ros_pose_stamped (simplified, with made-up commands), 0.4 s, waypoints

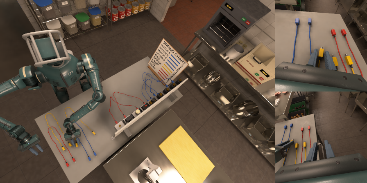R 564 -303 120, 72 19 -67, 25 -97 0, 24. L 602 -82 19, 73 -5 -68, -8 -100 0, 24. Base. Camera 755 149 1267, -30 32 -90, 40 90 19
right_pose: {position: {x: 0.5639, y: -0.3029, z: 0.1197}, orientation: {x: -0.907, y: -0.116, z: -0.402, w: 0.051}}
right_gripper: {position: 0.0240}
left_pose: {position: {x: 0.6017, y: -0.0822, z: 0.0190}, orientation: {x: 0.917, y: -0.036, z: 0.397, w: 0.014}}
left_gripper: {position: 0.0240}
base: {forward: 0.0000, left: 0.0000, turn_left: 0.000}

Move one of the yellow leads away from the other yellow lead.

right_pose: {position: {x: 0.5638, y: -0.3029, z: 0.1198}, orientation: {x: -0.907, y: -0.116, z: -0.402, w: 0.051}}
left_pose: {position: {x: 0.6015, y: -0.0821, z: 0.0190}, orientation: {x: 0.917, y: -0.036, z: 0.398, w: 0.014}}
left_gripper: {position: 0.0017}
base: {forward: 0.0000, left: 0.0002, turn_left: 0.000}
